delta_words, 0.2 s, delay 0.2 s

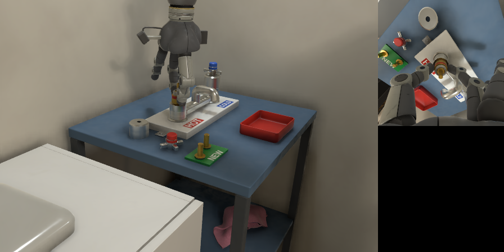R -14 281 887, 0 100 0, -31 0 95, 30, tips 0 -28 176, 30 125 157, 0 25 178, -30 122 159. Base. Camera 369, 2 38 92, 100 -4 0

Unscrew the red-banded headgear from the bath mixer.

R right 0 ccw 29 close 19t500512497i500490509m500486495r500490508 B500500500
